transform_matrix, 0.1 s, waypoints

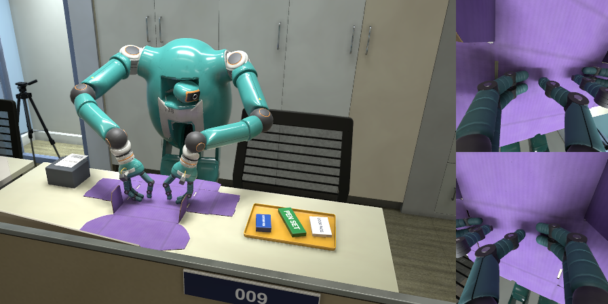R 544 -35 21, -2 34 -94, 6 -94 -34, 16, tips 0 -19 146, 12 14 145, -12 14 145. L 537 80 21, 3 -33 -94, 7 -94 33, 16, tips 0 19 146, 12 -14 145, -12 -14 145. Base. Camera 1748 441 762, -90 -13 -41, -15 99 2
right matrix: 0.998 0.061 -0.020 0.544 0.064 -0.938 0.341 -0.035 0.002 -0.341 -0.940 0.021; gripper: 0.016; thumb: 0.000 -0.019 0.146; index: 0.012 0.014 0.145; middle: -0.012 0.014 0.145
left matrix: 0.997 0.072 0.030 0.537 0.078 -0.941 -0.330 0.080 0.004 0.332 -0.943 0.021; gripper: 0.016; thumb: 0.000 0.019 0.146; index: 0.012 -0.014 0.145; middle: -0.012 -0.014 0.145
base: 0.000 0.000 0.000

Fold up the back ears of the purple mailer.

right matrix: 0.989 0.137 -0.048 0.558 0.145 -0.930 0.338 -0.036 0.001 -0.342 -0.940 0.024; gripper: 0.021; thumb: 0.000 -0.020 0.146; index: 0.012 0.020 0.147; middle: -0.012 0.019 0.147
left matrix: 0.988 0.144 0.055 0.543 0.155 -0.932 -0.327 0.082 0.004 0.332 -0.943 0.024; gripper: 0.021; index: 0.012 -0.020 0.148; middle: -0.012 -0.019 0.147
